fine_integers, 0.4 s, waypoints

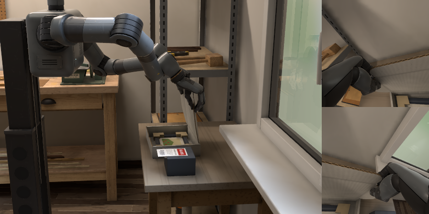R 607 -47 223, 9 14 -99, 96 -29 4, 0, tips 17 35 123, 24 50 124, 6 52 124, -13 53 122. L 576 219 225, 13 -13 -98, -87 -49 -5, 0, tips 16 -35 123, 24 -49 124, 6 -52 125, -13 -54 122. Base. Camera 446 -1736 699, 1 96 -27, 100 -1 0
60750,-4660,22345,-24606,-18386,-2354,0,1673,3548,12347,2380,5041,12362,560,5224,12402,-1304,5259,12236,57612,21878,22523,26547,-15626,2721,0,1629,-3496,12348,2368,-4940,12420,560,-5223,12473,-1318,-5410,12182,0,0,0

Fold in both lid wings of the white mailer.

59085,-4778,21902,-26584,-13936,-2579,49,1805,4747,11952,2376,4908,12359,560,5029,12317,-1292,4724,12028,55943,21698,22052,27977,-10949,3064,0,1785,-4618,11986,2289,-4580,12286,560,-4999,12377,-1312,-4939,11980,-1,0,4
